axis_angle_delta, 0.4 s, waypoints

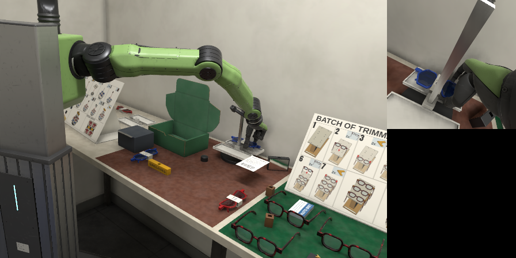R 438 -661 72, 11 13 -99, 88 -47 4, 31, tips 15 15 124, 15 76 125, 6 45 63, -10 43 56. Base. Camera -863 -707 578, 92 22 -34, 25 -97 7

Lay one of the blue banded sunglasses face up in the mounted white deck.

position: 0.0 0.0 -0.6; rotation: 0.80 -0.34 0.49 0.1; gripper: 1.5; thumb: 0.1 1.3 -0.2; index: 0.1 -1.4 -0.2; ring: 0.0 0.0 0.0
base: 0.0 0.0 0.0
